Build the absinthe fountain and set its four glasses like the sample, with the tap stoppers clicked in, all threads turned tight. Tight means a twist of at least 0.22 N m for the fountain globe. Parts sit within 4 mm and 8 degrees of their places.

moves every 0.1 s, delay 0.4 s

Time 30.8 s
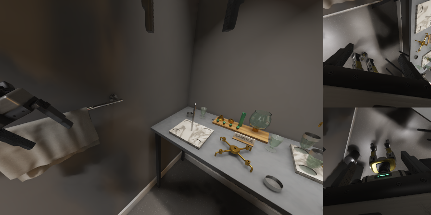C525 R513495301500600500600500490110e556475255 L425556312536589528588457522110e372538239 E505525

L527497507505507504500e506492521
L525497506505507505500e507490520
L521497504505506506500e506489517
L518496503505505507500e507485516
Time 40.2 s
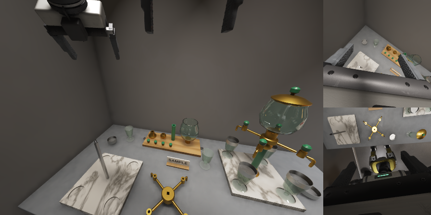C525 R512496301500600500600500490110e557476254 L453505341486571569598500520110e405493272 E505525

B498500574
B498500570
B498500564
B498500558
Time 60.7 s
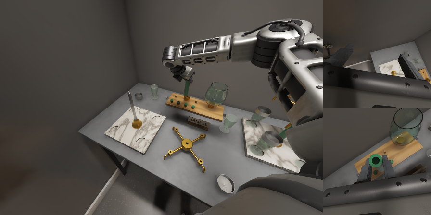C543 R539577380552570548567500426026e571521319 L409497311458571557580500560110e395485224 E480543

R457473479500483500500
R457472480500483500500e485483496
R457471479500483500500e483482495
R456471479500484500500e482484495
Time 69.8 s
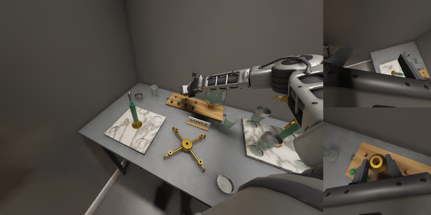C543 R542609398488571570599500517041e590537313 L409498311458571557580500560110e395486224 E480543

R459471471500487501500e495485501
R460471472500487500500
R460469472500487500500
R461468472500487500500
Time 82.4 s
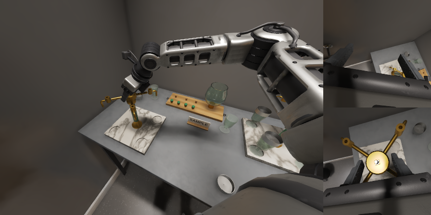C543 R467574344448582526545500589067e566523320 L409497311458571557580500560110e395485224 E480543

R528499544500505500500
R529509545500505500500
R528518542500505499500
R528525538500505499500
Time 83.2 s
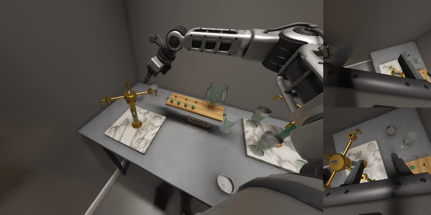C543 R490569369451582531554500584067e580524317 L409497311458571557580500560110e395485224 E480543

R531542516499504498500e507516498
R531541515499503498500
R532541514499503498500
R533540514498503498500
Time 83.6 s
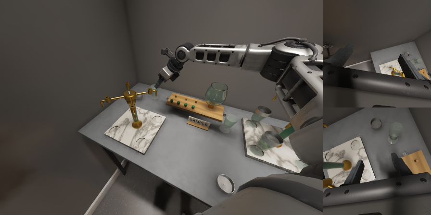C543 R503585380455583533560500580067e582530317 L409497311458571557580500560110e395485224 E480543

R530537513498503498500
R523531511499502498500
R514521507
R506509503500501499500
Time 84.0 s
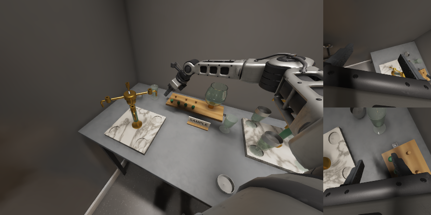C543 R516603386459585533563500577067e585538316 L409497311458571557580500560110e395485224 E480543

hold
hold
hold
R493514505500500500471
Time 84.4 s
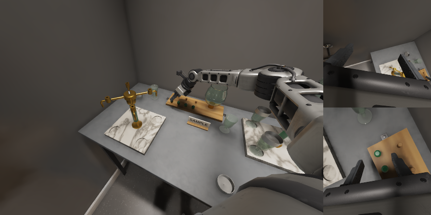C543 R525614390462586533565500576067e584545315 L409497311458571557580500560110e395485224 E480543

R488526509
R487528509
R491520508e480510505
R495510504
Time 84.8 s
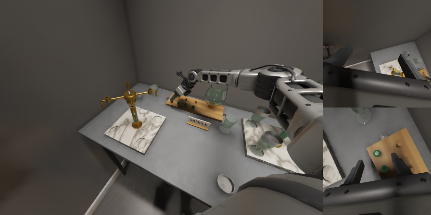C543 R525614391463587533566500575067e584545315 L409497311458571557580500560110e395485224 E480543

hold
hold
hold
R500500500500500500462
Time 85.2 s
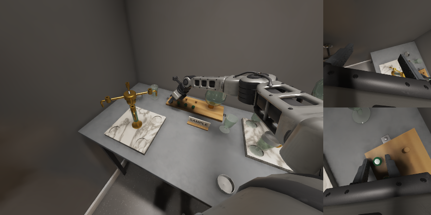C543 R520625394462587533566500575038e575551318 L409497311458571557580500560110e395485224 E480543

hold
hold
hold
R500499500
R500490500
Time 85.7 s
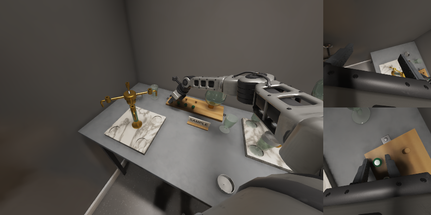C543 R520625394462587533566500575024e574551318 L409497311458571557580500560110e395485224 E480543

R499478500
R491466497
R482459494499500499500
R472457491
R465459488499500499500e491475504
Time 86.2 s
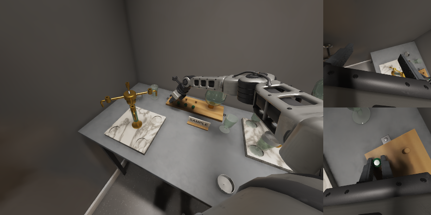C543 R520623394462587533566500575019e575550318 L409497311458571557580500560110e395485224 E480543

R462461486e486476505
R462461486e485479504
R461462484499500500500e481478504
R462462483
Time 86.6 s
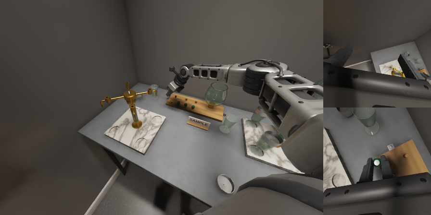C543 R513607392463587533566500575019e576541319 L409497311458571557580500560110e395485224 E480543

R463461482
R465460482
R465460480501500501500
R464462479
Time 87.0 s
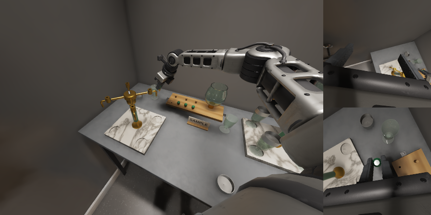C543 R497590386464588532566500575019e569532321 L409497311458571557580500560110e395485224 E480543

R461466478e475480497
R459472477500499501500e472481496
R462484479501500501500
R469495483
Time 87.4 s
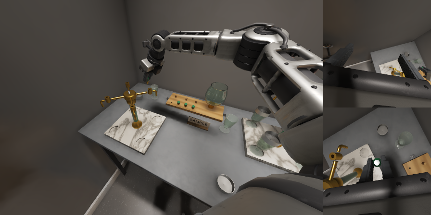C543 R481573378464587532566500575019e561523321 L409497311458571557580500560110e395485224 E480543

R482499490
hold
R500500500
hold
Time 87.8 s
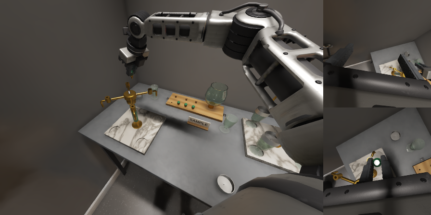C543 R464562369463587533566500575019e550516320 L409497311458571557580500560110e395485224 E480543

hold
R501502500
R501505500
R501510500
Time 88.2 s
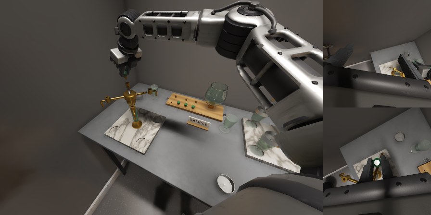C543 R460562366463587533566500575019e546515320 L409497311458571557580500560110e395485224 E480543

R500514500
R500514500
R500511500
hold
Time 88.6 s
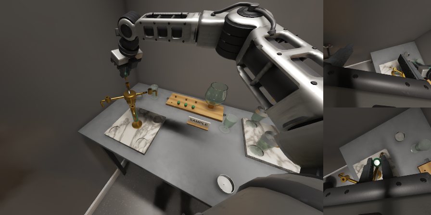C543 R460563367463587533566500575019e547516320 L409497311458571557580500560110e395485224 E480543

R500502500
hold
hold
R499508502497500499500
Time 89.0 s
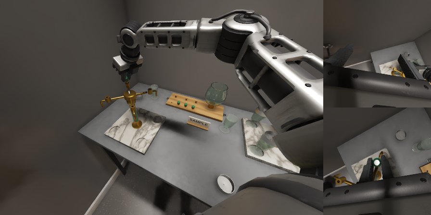C543 R460568366463587533566500575019e547518320 L409497311458571557580500560110e395485224 E480543

R498516503494500498500
R497518503495499498500
R498520504
R498521504499500499500
R499519503
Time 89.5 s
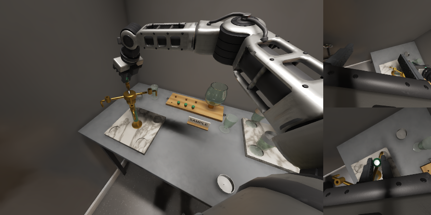C543 R459570367463588530566502575019e546519321 L409497311458571557580500560110e395485225 E480543

R500508501502500499500e503495499
R502497499505500500500e508490499
R502493499504500501500e508492499
R502492499
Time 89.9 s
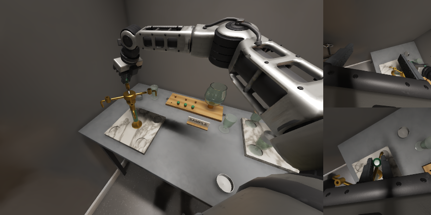C543 R459571368463588528566503575019e544522322 L409497311458570557580500560110e394486225 E480543

R501495499
hold
hold
hold
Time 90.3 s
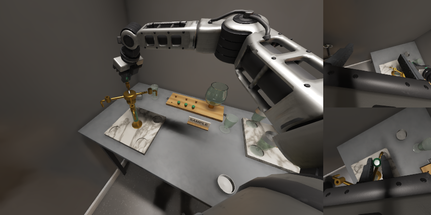C543 R460569367462587533566500575019e547518320 L409497311458571557580500560110e395485224 E480543

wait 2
R500490500501500501500
R500481500502500502500
R500484500
hold
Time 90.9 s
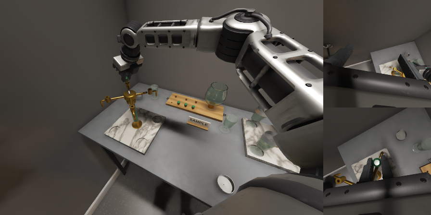C543 R460568367462587533566500576019e547518320 L409497311458571557580500560110e395485224 E480543

hold
hold
R500502500
R501504500
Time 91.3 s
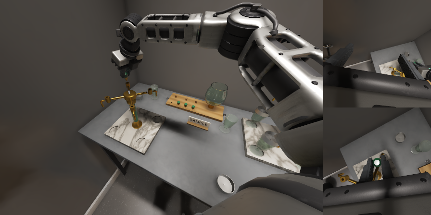C543 R460563367461585534566500575019e548516320 L409497311458571557580500560110e395485224 E480543

R501509500
R500513500
R500512500
R500509500
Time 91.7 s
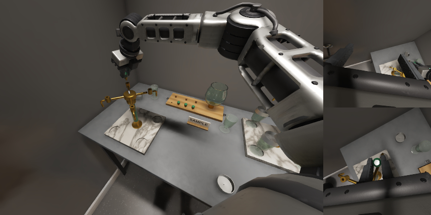C543 R460563367461585534566500576019e548516320 L409497311458571557580500560110e395485224 E480543

hold
R500502500
hold
hold
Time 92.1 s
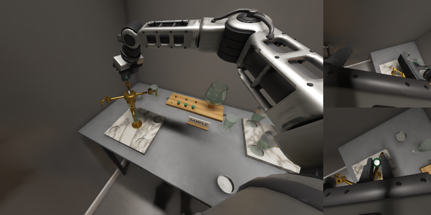C543 R460567367461585534566500576019e548518320 L409497311458571557580500560110e395485224 E480543

R499508502497500499500
R498516503494500498500
R497519503
R498522504498500499500
R498523504
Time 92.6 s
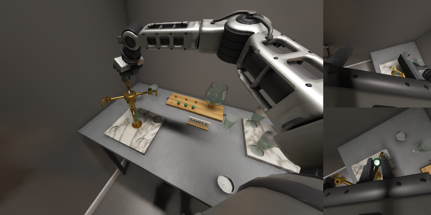C543 R460569367461585534566500576019e548519321 L409497311458571557580500560110e395485224 E480543

R499520503499500498500
R501508502502501499500e504496499
R503496500505501500500
R503492499
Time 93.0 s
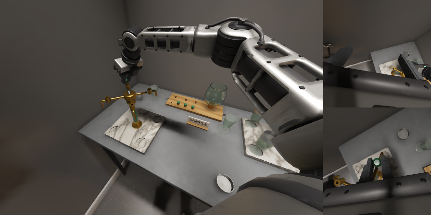C543 R459571368460587530565504576019e545521322 L409497311458570557580500560110e394486225 E480543

R502491499503500499500
hold
R500496500
hold
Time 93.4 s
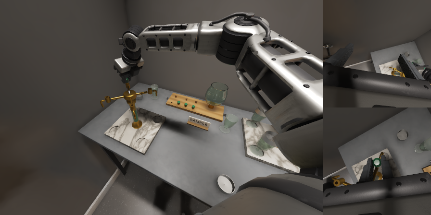C543 R460570367460585534566501575019e548519320 L409497311458571557580500560110e395485224 E480543

hold
R500498501499500501519
hold
hold
R500500499
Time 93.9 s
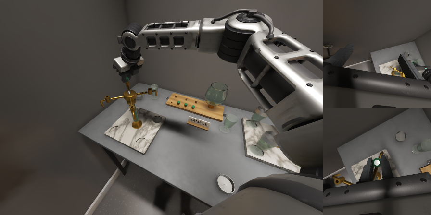C543 R460568366461585535566499575019e549518320 L409497311458571557580500560110e395485224 E480543

R501498498
R507486493
R516475490500500499500
R529483496499500498500
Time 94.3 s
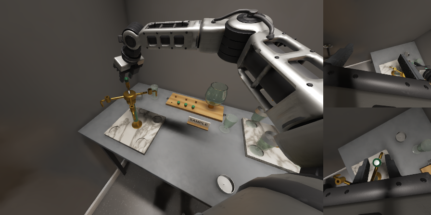C543 R460568367460585535566500575038e549518320 L409497311458571557580500560110e395485224 E480543

R539501505498499498500e531499499
R545516512498499498500e535506499
R547521515498500498500e535510498
R548526515498500497500e533514497
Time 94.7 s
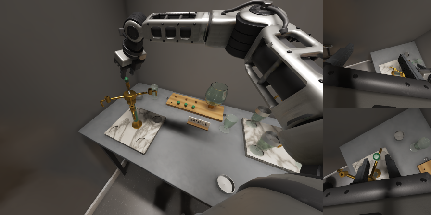C543 R465561364461585535566500575038e553515320 L409497311458571557580500560110e395485224 E480543

R546527514498500497500e530514496
R545529513498500498500
R544531511498500498500
R544533510498501497500
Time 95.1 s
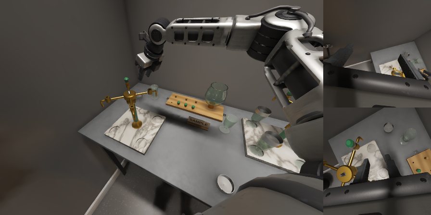C543 R484567369463587532565500576038e567517319 L409497311458571557580500560110e395485224 E480543

R543533509498501497500
R543534508497500497500e519513493
R543534507497500497500e517512493
R543534506e518514492
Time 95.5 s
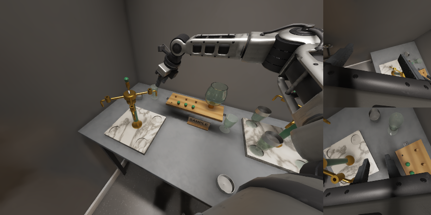C543 R503580374466589529565500576038e580524317 L409497311458571557580500560110e395485224 E480543

R543534506498500498500e517513491
R544533506498500497500
R543532506498500497500
R537528506
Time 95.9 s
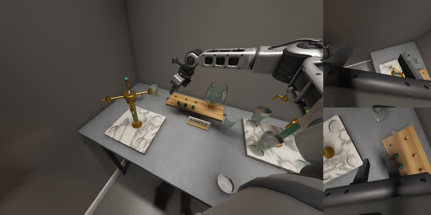C543 R522595377470592526566500576038e588530314 L409497311458571557580500560110e395485224 E480543

R529522505499500499500
R516512503
R505504501
hold
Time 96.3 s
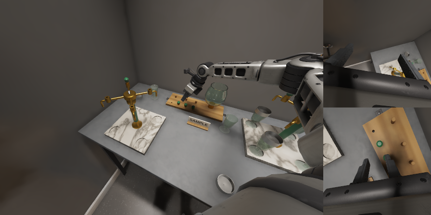C543 R541609379473594523565500576038e594536310 L409497311458571557580500560110e395485224 E480543

hold
hold
hold
hold
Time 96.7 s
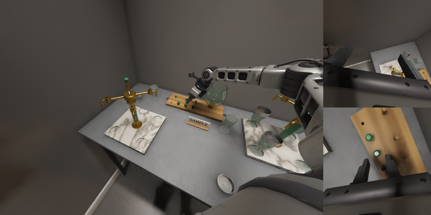C543 R546614380474594523565500576038e596539309 L409497311458571557580500560110e395485224 E480543

R499499500
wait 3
R496515503
R492529507
R491530507
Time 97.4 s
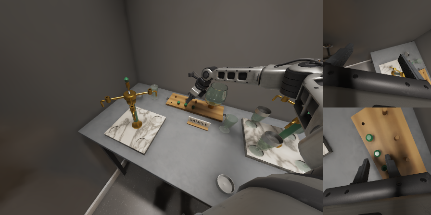C543 R546613380474594523565500576038e596539309 L409497311458571557580500560110e395485224 E480543

R494521505e487508507
R497511502
R499503501
hold
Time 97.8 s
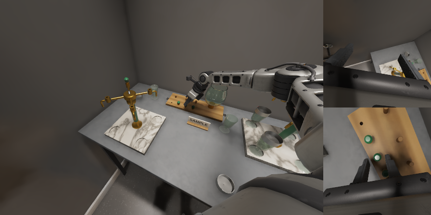C543 R544621382474594522565500576038e593542311 L409497311458571557580500560110e395485224 E480543

hold
R500500500500500499462
hold
R500500500500500500500
hold
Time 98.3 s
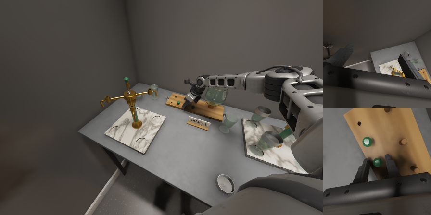C543 R543625383474594523565500576038e589544313 L409497311458571557580500560110e395485224 E480543

R500494500
R500484500
R495473496
R488466487
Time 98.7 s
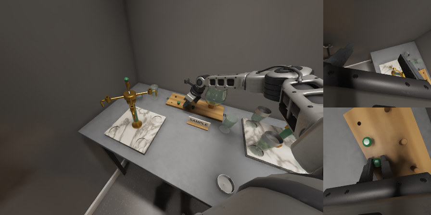C543 R543625383474594523566500576019e589544313 L409497311458571557580500560110e395485224 E480543

R481465478
R475467471499500499500
R471469467e504481497
R470471466
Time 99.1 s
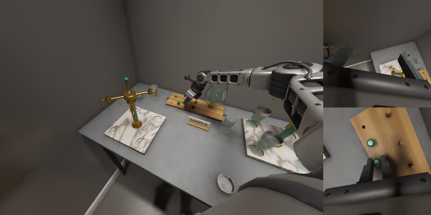C543 R541617382474594523566500575019e591541312 L409497311458571557580500560110e395485224 E480543

R469472465499501500500
R469473464
R469472465499500500500
R470471466e492484503
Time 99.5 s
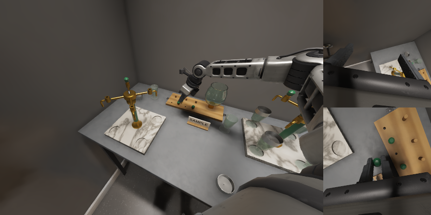C543 R530603369475594522566499575019e595533310 L409497311458571557580500560110e395485224 E480543

R469469467e487481505
R469468468
R468468471
R467467473
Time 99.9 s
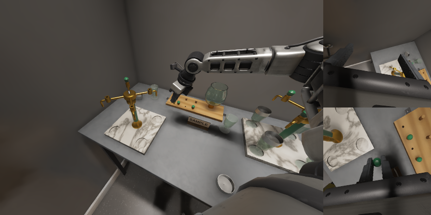C543 R517591354475594522566500575019e594528310 L409497311458571557580500560110e395485224 E480543

R464467474
R463469475e469477506
R460473475500500501500e465478505
R458478474e462481504
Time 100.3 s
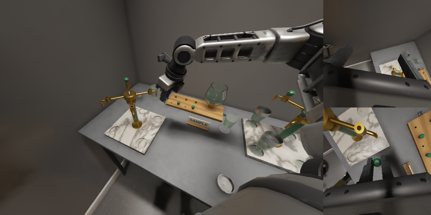C543 R503577341475594522566500575019e588520312 L409497311458571557580500560110e395485224 E480543

R460486476501499501500e462485503
R465494480e467490502
R476498487e478495501
R490500495500500501500
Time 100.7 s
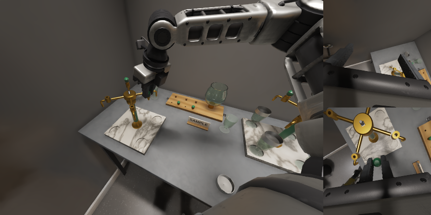C543 R487564330475594522566500575019e575511315 L409497311458571557580500560110e395485224 E480543

R498500499
hold
R500500500
R500501500
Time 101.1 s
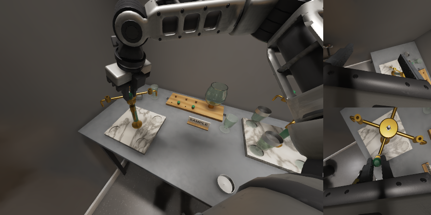C543 R474562323474594523566500575019e561506316 L409497311458571557580500560110e395485224 E480543

R501503500
R501507500
R500512500
R500515500
R500513500
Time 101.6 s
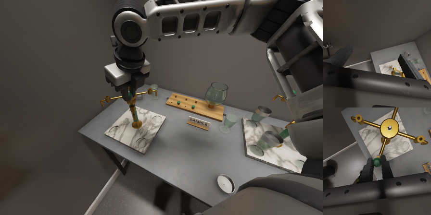C543 R474562323474594523566500575019e560506316 L409497311458571557580500560110e395485224 E480543

R500508500
hold
hold
R500500500
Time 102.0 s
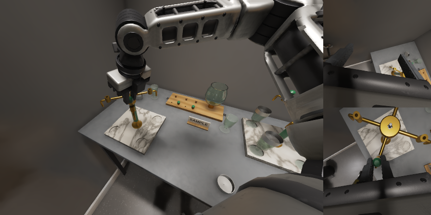C543 R474566323474594523566500575019e560508317 L409497311458571557580500560110e395485224 E480543

hold
R500504500501500501500
R500512499504500502500
R500517500506500502500
R499519501
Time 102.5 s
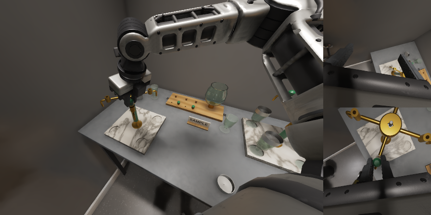C543 R474568323474594523566500575019e560509317 L409497311458571557580500560110e395485224 E480543

R498521502
R498521502
R499513502496500498500e496502501
R500500501493500496500
